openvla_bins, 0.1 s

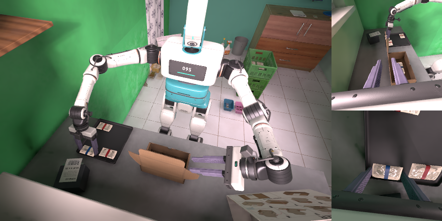R -434 220 939, -8 81 58, 96 23 -18, 89. L 107 201 621, -81 13 57, 28 -76 59, 30. Base. Camera 878, 2 -66 -75

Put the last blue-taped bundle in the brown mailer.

128 128 128 128 128 128 171 128 128 128 128 128 128 60 128 128 128
